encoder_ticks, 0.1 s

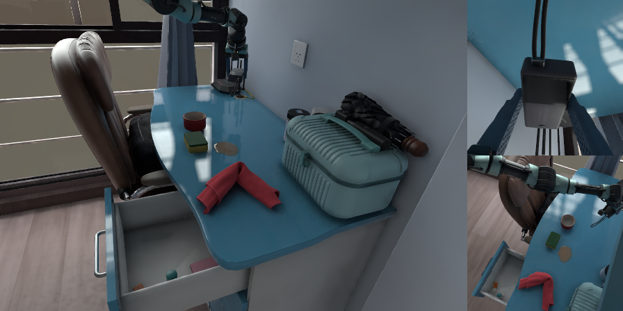R joints -29 55 19 29 2 -63 -44, 623 317 918, 23 37 -90, -85 52 0, 58. Torso joints 733. Camera 151 -763 1240, 35 78 -52, 93 -37 6
1717,2675,2268,2373,2071,1333,1545,58,733

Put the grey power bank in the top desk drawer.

1684,2571,2277,2569,2068,1258,1600,48,733
